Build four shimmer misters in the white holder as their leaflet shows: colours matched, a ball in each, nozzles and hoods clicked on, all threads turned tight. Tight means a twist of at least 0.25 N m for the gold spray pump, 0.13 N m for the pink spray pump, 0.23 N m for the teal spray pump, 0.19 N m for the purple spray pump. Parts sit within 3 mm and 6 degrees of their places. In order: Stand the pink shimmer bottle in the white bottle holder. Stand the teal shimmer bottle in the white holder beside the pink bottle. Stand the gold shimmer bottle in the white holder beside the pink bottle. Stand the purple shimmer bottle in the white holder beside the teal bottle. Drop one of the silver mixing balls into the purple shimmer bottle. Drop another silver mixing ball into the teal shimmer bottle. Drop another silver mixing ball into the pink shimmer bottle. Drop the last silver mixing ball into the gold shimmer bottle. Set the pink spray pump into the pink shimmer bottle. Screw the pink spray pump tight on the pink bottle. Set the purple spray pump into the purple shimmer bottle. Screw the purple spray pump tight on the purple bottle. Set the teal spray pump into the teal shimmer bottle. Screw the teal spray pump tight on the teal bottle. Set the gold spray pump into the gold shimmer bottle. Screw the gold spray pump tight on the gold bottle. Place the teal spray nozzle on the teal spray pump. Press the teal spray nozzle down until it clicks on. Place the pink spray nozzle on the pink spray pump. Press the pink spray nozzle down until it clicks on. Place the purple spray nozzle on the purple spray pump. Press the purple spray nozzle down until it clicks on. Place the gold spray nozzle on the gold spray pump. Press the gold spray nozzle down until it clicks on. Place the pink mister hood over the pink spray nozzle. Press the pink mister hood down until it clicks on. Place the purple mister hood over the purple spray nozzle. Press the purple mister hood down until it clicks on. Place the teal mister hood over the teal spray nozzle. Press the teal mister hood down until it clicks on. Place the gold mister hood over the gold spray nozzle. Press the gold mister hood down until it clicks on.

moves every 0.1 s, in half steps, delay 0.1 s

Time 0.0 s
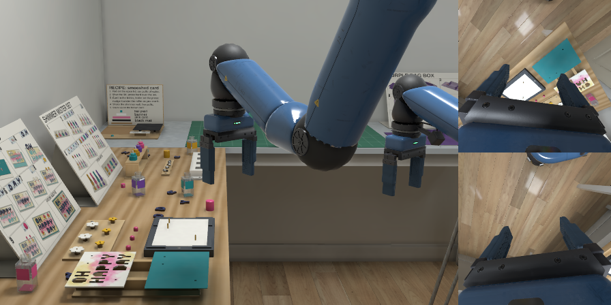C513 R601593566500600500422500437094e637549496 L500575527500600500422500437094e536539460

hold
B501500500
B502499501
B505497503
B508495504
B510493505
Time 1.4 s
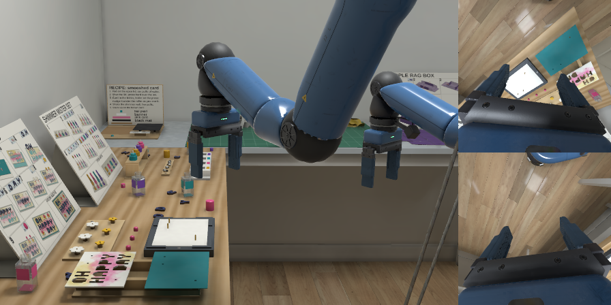C513 R591592585500600500426500433094e630549519 L491574540500600500426500433094e531539477

B529483515
B531482515
B532481516
B533480517
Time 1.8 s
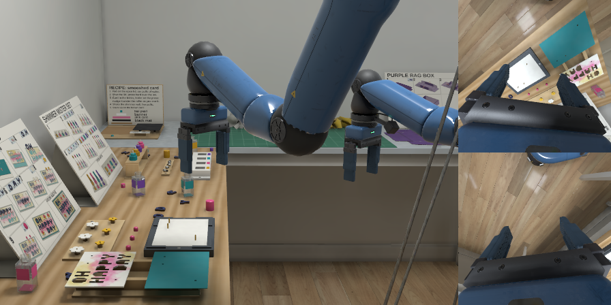C513 R583593597500600500429500430094e625549531 L485574548500600500429500430094e528539485

B535480518
B536480518
B537479518
B537478519
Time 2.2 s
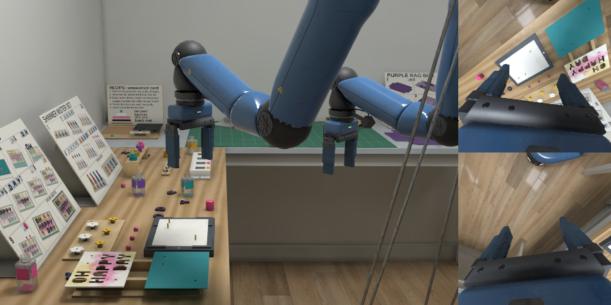C513 R570593615500600500433500426094e615549554 L476574561500600500433500426094e522539502

B538477520
B539477520
B539478519
B539478519
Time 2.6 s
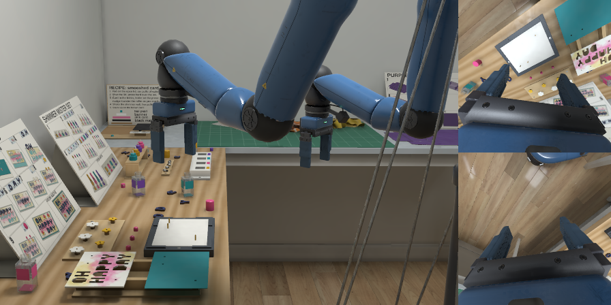C513 R558593630500600500437500422094e608549569 L467574570500600500437500422094e517539513

B539477519
B539477520
B538478520
B537478519
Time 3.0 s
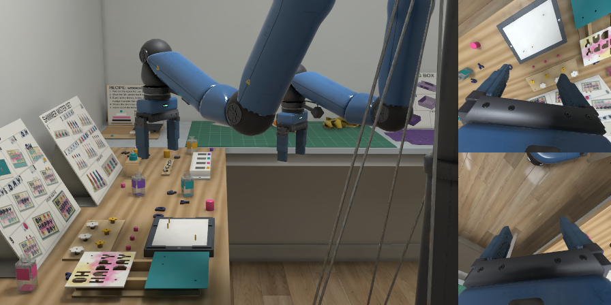C513 R541593648500600500443500418094e594549594 L454575583500600500443500418094e507539530

B537478518
B537479518
B536480518
B534480518
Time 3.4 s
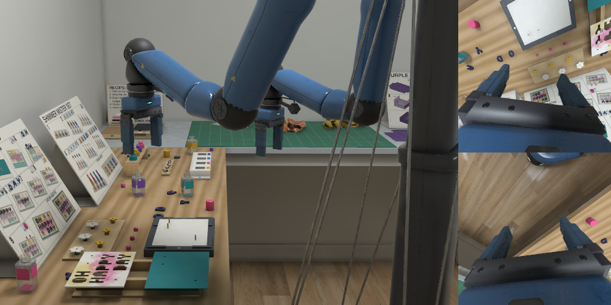C513 R527593663500600500448500415094e582549611 L444574592500600500448500415094e499539543

B533480517
B532481516
B530482515
B528483514
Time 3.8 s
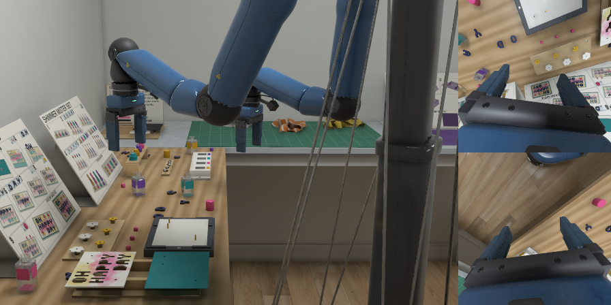C513 R512593675500600500452500412094e571549626 L433575600500600500452500412094e492539553

B526484513
B525486513
B523487512
B521488510
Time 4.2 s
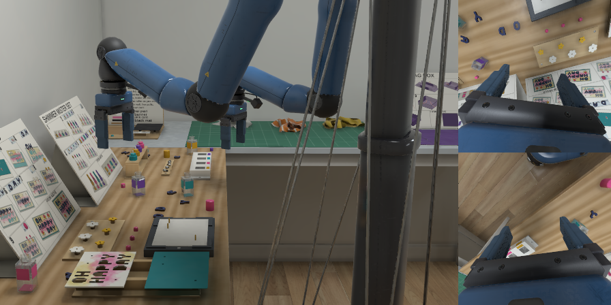C513 R501593684500600500456500410094e562549637 L425575606500600500456500410094e486539561

B518489509
B516490509
B514491507
B512493506
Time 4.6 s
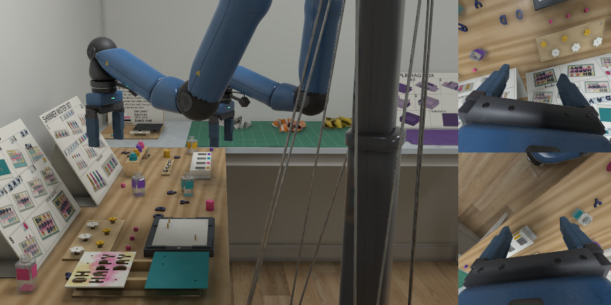C513 R493593690500600500458500409094e555549644 L419575610500600500458500409094e481539567

B509495505
B507496504
B505497502
hold
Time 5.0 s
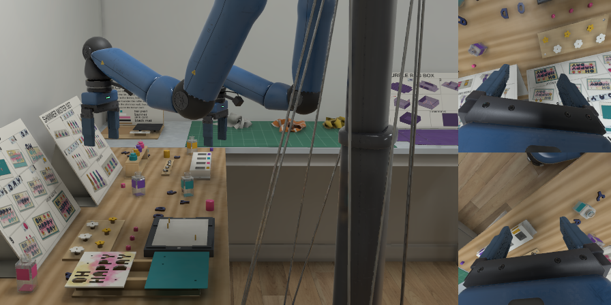C513 R489593693500600500460500408094e552549648 L416575612500600500460500409094e479539569

hold
hold
hold
hold
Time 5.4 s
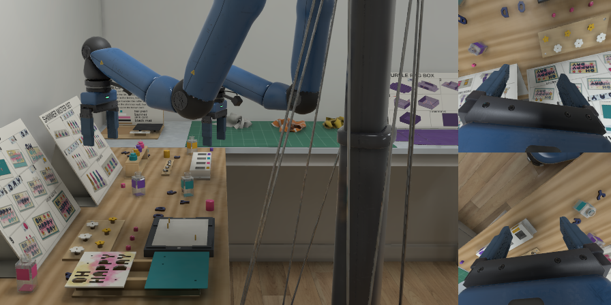C513 R489593693500600500460500408094e553549648 L416574612500600500460500409094e479539569

hold
L495508474500498500460
L492514443500496500460
L487520417500494500460
